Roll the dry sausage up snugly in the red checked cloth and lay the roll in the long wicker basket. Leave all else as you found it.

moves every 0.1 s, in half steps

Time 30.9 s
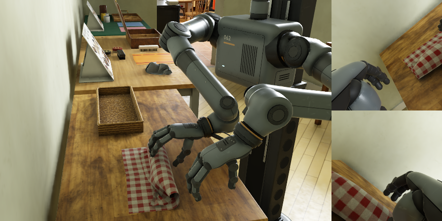C523 R503627458444582489420443484068t517504623i527589625m506589624r484589621e509552530 L529613402500600500598500519074t517499624i528408625m506408625r483408621e636576436

hold
hold
hold
R495512497t500504500i500498500m500497500r500497500e497518503
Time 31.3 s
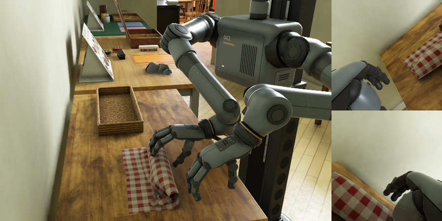C523 R502627458442581488421441484068t517504623i527589625m506589624r484589621e510554530 L529613402500600500598500519074t517499624i528408625m506408625r483408621e636576436

R488520495t500509500i499492500m500491500r501492500e492532507
R487522498t500513500i499489500m500488500r501488500e492530507
R489516499t500512500i499489500m500488500r501488500e497514503
R494508500500500500500t500511500i499488500m500488500r501488500e505500496
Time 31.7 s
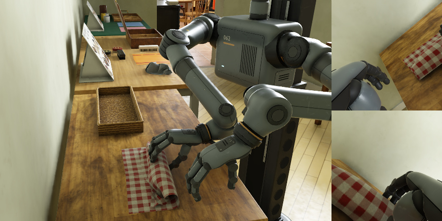C523 R500631457442581488421441484049t516513624i527579625m506578625r485576621e509559531 L529613402500600500598500519074t517499624i528408625m506408625r483408621e636576436

R496504499501500498500t500498500i500495500m500495500r500495500e505490496
R492502500505500482500t501500500i500499500m500499500r500497500e489478505
R489502499509500462500t501509499i500495499m500498499r500497499e461476524
R487502500511500447500t501518498i499491498m500495499
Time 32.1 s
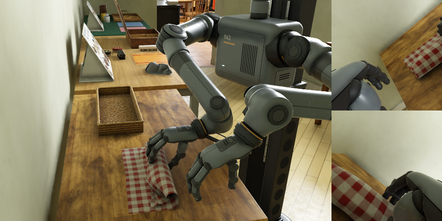C523 R499630457457590492412456482049t517512624i526579625m506577625r485574621e506555532 L529613402500600500598500519074t517499624i528408625m506408625r483408621e636575436

R487500500511502440500t501522497i499487498m500493499
R485504500513502433500t501518498i499489499m500494499r500497500
R485510498514500429500t501511498i499491499r500496500
R485518500513498427500t500504499i499493499m500495499
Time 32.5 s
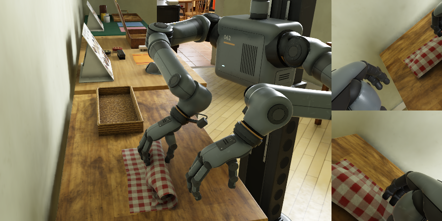C523 R497628456502600500402502481043t517518623i526578625m506577624r485573621e495554542 L529613402500600500598500519074t517499624i528408625m506408625r483408621e636575436

R489522499513498427500
R491524498515500431500m500496500
R493522498514500435500
R496522499512500442500t501508500
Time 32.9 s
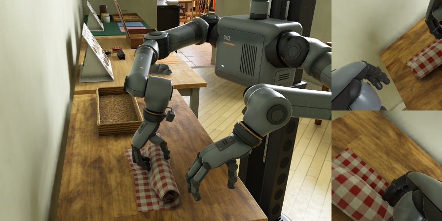C523 R495630456547588510414548484047t516512623i526576624m506575624r485571621e493562545 L529613402500600500598500519074t517499624i528408625m506408625r483408621e636576436

R496520499508500450500r500498500
R500516500505500469500
hold
Rt501508500i500501501m500502500r500504500
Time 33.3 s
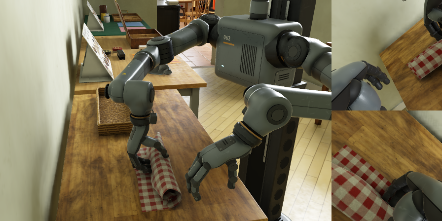C523 R494630456562578512424563485048t516510624i526574624m506574624r485570621e497566542 L529613402500600500598500519074t517499624i528408625m506408625r483408621e636576436

Rt501501500i501509501m500510500r499513501
Rt501495500i501513501m500514500r499514501
Rt501494500i501512500m500512500r499514500
Rt501495500r499509499
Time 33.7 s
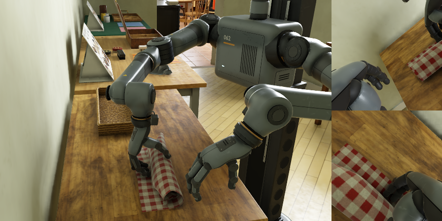C523 R495631456562578513424563485066t517505624i527587625m506588624r484586622e497567542 L529613402500600500598500519074t517499624i528408625m506408625r483408621e636576436

hold
Rt500499500
Rt500501500
R498500501
R498496499
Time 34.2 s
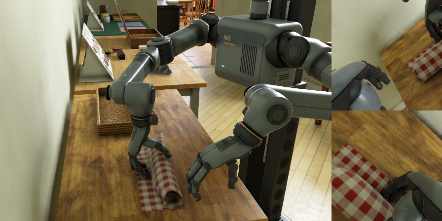C523 R495631456562577513424563485068t517504624i527589625m506589624r484589621e497567542 L529613402500600500598500519074t517499624i528408625m506408625r483408621e636575436

R494488500498500507500
R496482499497500518500
R500482500493500533500
R509482502489500547500
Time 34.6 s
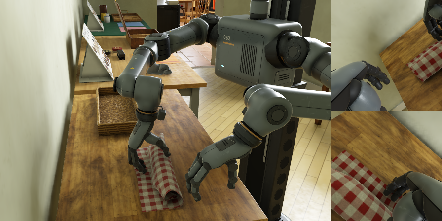C523 R494628456547588509414548483068t517504624i527589625m506589624r484589621e494563544 L529613402500600500598500519074t517499624i528408625m506408625r483408621e636576436

R518486505489498560500
R525488505487498569500e498458499
R531492505487500573500
R533496505485500576500
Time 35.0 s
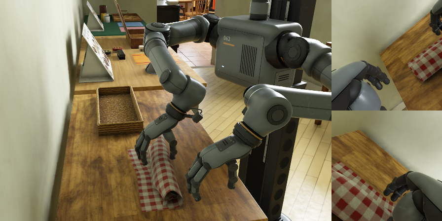C523 R498626457498600500402498481068t517504624i527589625m506589624r484590621e494554544 L529613402500600500598500519074t517499624i528408625m506408625r483408621e636576436

R531500505485500576500
R530506503487500573500
R526508503488500564500
R522508504491500555500e559526459
